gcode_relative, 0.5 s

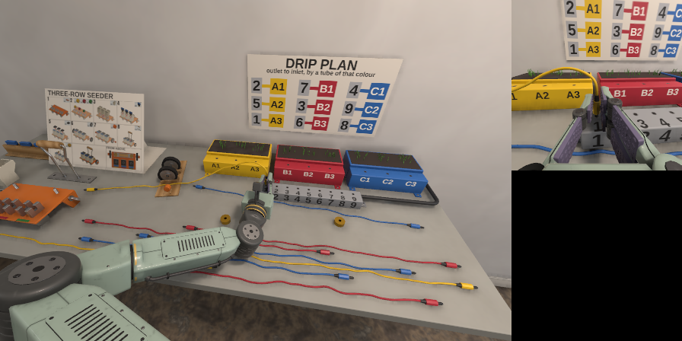R 800 68 70, 100 -8 -6, -8 -100 1, 11. Base. Head 9 38. Camera 240 14 550, 78 12 -62, 16 -99 0

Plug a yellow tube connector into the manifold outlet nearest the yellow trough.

G91 G1 X1.0 Y0.0 Z-27.2 A0.2 B2.1 C-0.1 S0.0
